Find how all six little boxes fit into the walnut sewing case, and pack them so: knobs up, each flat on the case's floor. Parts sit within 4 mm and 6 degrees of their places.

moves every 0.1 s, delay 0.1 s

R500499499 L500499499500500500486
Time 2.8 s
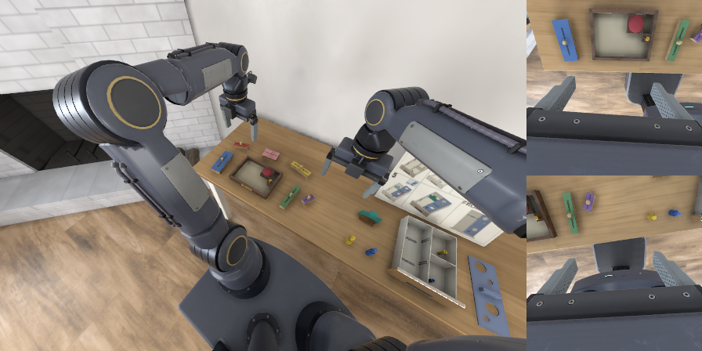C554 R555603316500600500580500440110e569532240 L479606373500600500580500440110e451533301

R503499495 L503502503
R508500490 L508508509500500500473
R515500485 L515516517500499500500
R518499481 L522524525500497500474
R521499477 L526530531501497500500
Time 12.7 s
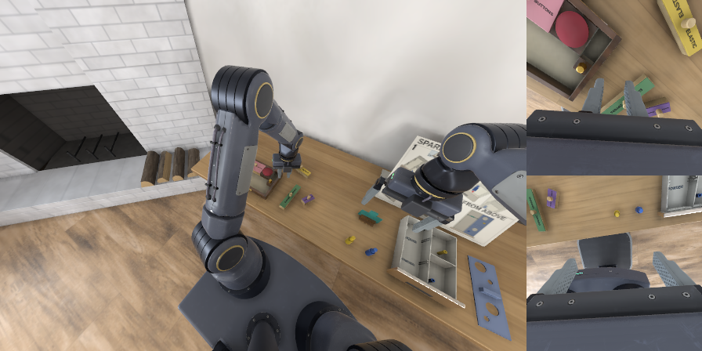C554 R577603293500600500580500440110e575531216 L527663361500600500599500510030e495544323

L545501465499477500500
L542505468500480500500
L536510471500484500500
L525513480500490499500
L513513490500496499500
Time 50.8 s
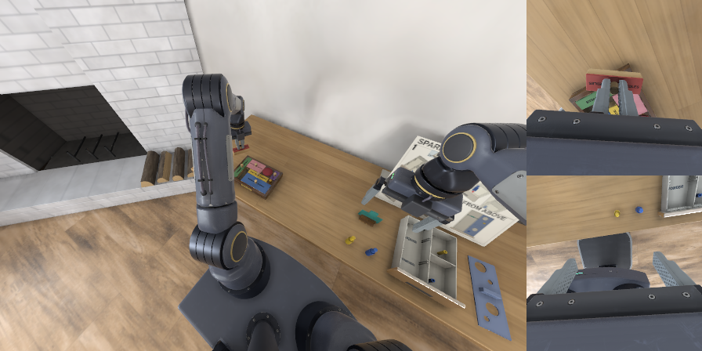C554 R577603293500600500580500440110e575531216 L472657400500600500588500547011e469550337

L506494457500474500500
L505498460500476500500
L504503464500478500500
L503516473500480500500
L502526481500483500500
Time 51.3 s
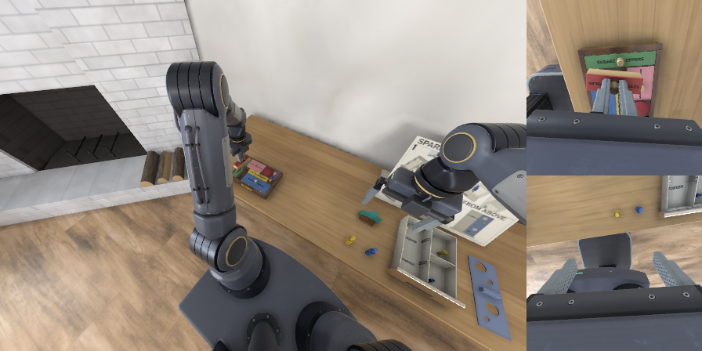C554 R577603293500600500580500440110e575531216 L474658381500600501562499579011e470542327

L501527490499490500500
L500518496500496500500
L500508499
hold
L500499499500500500500
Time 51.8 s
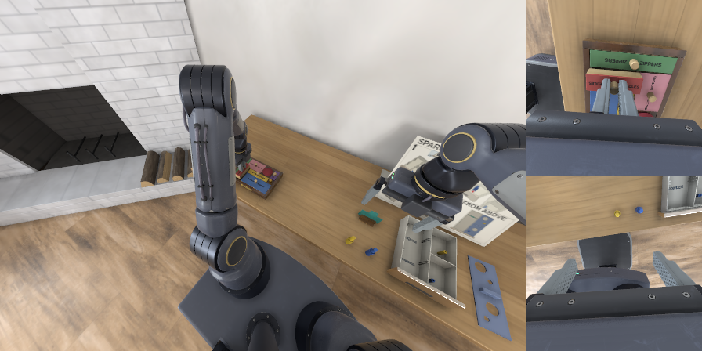C554 R577603293500600500580500440110e575531216 L474667379500600500554500584011e473545331

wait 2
L501501499
L501502499
L501503499
L500504499
L500505499
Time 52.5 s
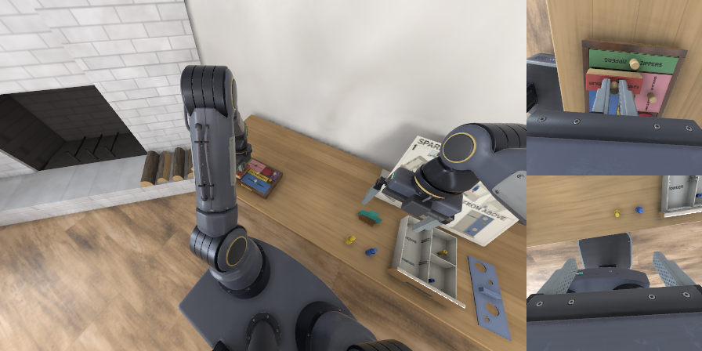C554 R577603293500600500580500440110e575531216 L475668379500600500554500584011e473546332

L500506499
L500505499
L500505499
L499505499
L499505499
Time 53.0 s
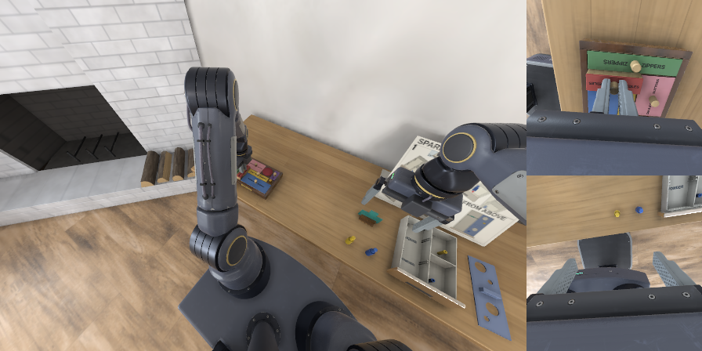C554 R577603293500600500580500440110e575531216 L475671379500600500554500584011e474548334

L500505499
L500505499
L500504499
L500502500
hold
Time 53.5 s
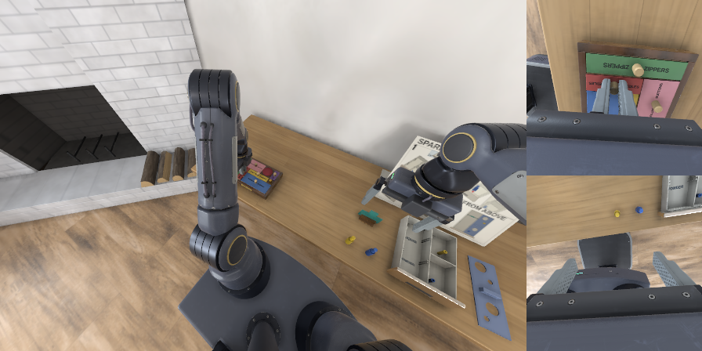C554 R577603293500600500580500440110e575531216 L474674379500600500554500584011e474549336

hold
hold
L500499499500500500518
hold
hold
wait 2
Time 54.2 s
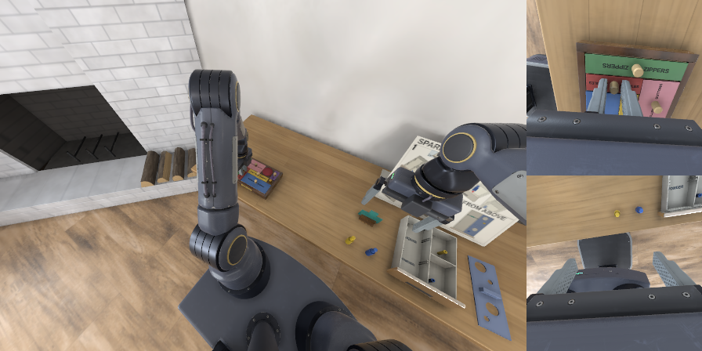C554 R577603293500600500580500440110e575531216 L474674379500600500554500584029e474549336

hold
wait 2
L500491499
L500481498
L500467496
L500458493500500500540
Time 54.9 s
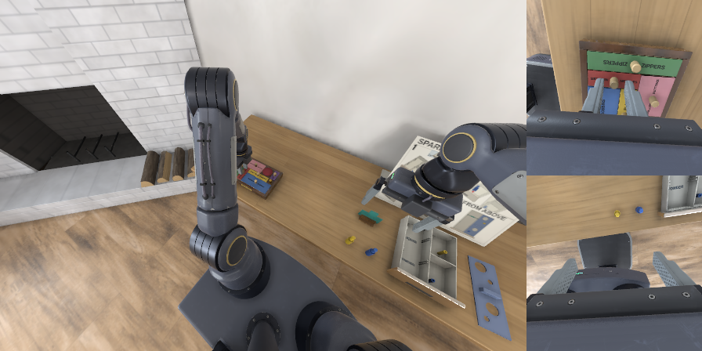C554 R577603293500600500580500440110e575531216 L474667378500600500554500584029e473545331

L500453488500500500540
L499454483500500500540
L499459479500500500540
L499466479500500500540
L499476483499500501540
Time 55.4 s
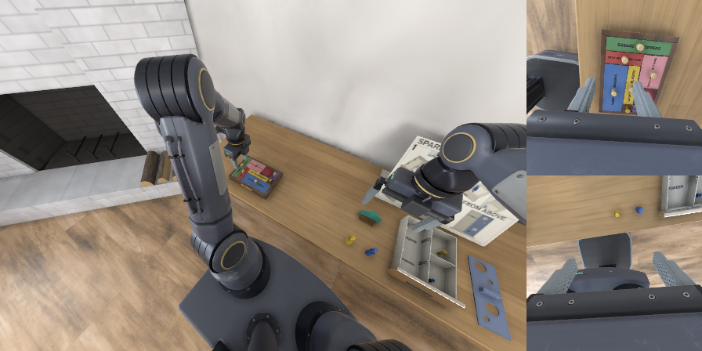C554 R577603293500600500580500440110e575531216 L474645370500600501554499584068e464534312

L499486490499500501540
L500494495500500500528
L500497497
hold
L500499499
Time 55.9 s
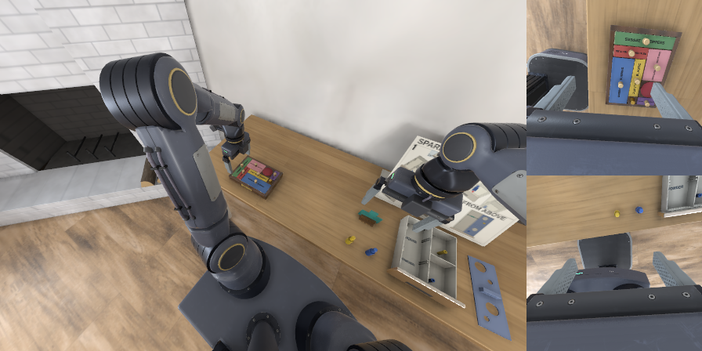C554 R577603293500600500580500440110e575531216 L474642368500600500554500584110e460533308

hold
hold
hold
hold
hold
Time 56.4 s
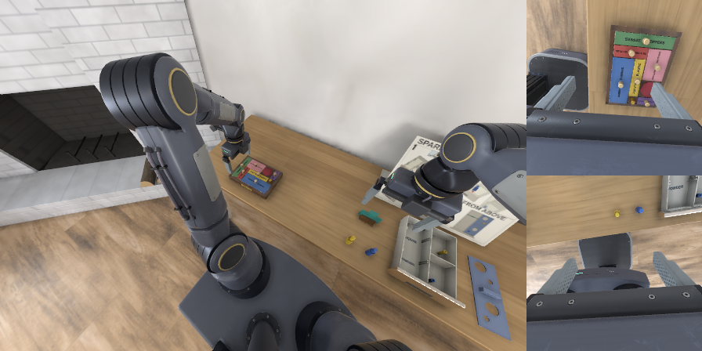C554 R577603293500600500580500440110e575531216 L474642368500600500554500584110e461533308

hold
hold
hold
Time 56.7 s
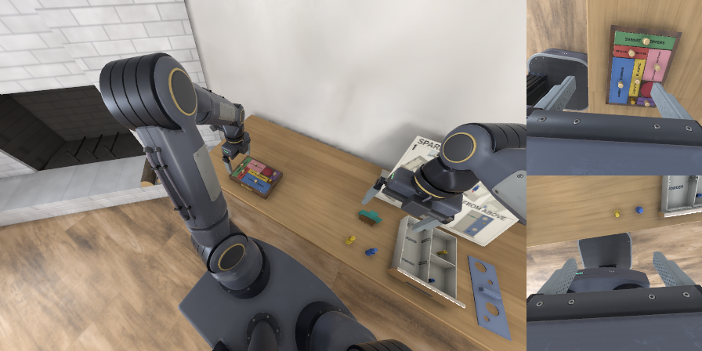C554 R577603293500600500580500440110e575531216 L474642368500600500554500584110e461533308

hold
hold
hold
hold
hold
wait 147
done
